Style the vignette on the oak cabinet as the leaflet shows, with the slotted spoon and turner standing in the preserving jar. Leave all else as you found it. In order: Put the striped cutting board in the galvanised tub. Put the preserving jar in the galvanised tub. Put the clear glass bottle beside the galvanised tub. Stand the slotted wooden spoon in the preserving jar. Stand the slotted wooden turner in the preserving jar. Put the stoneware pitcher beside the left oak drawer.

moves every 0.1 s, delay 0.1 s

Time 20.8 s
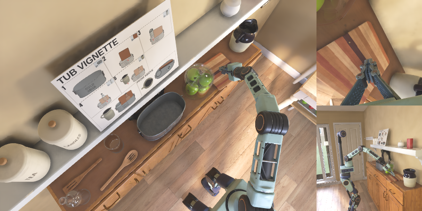C569 R605775421481577561477436573000e608681301

R501506502
R503514505500501500500
R503517505
R502512502
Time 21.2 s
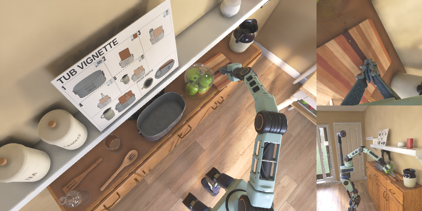C569 R606779422482577562478436573000e608685302

R501510499
R500511499
R500512499499500500500
hold
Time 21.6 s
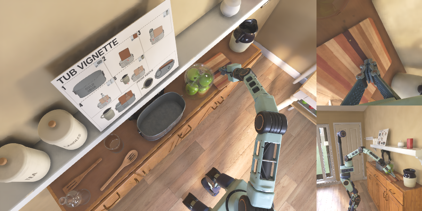C569 R606779422481576563478435572000e609685302

R505511494
R512511487
R519511479
R520511477
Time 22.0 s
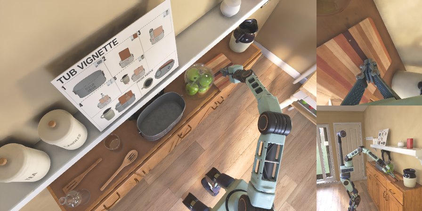C569 R610779419481575563478434572000e613682300

R520511477
R520511478
R514511485
R508511492
